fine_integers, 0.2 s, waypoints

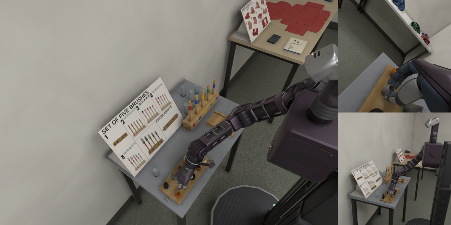R 371 178 39, 6 4 -100, 9 100 4, 14, tips 13 24 105, 20 51 106, 5 51 106, -8 34 56, -18 33 50. Base. Camera 158 522 1058, 38 -50 -77, -84 -54 -7
37078,17796,3880,1357,30778,605,1415,1270,2410,10486,2044,5077,10574,487,5092,10572,-807,3404,5558,-1791,3268,4999,0,0,0

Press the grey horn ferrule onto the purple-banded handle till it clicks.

37082,17789,3853,1357,30781,600,0,1370,3710,10086,1944,4677,10374,487,4692,10272,-807,3404,5358,-1791,3268,4799,11,7,1
